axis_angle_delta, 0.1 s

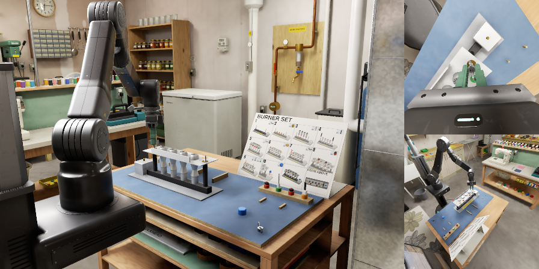R 513 265 175, 0 0 -100, 69 72 0, 15. Base. Camera -365 -853 524, 71 67 -22, 68 -73 -2

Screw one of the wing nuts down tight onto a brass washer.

position: -0.1 0.0 -0.6; rotation: 0.66 0.75 0.03 0.1; gripper: 1.0
base: 0.0 0.0 0.0
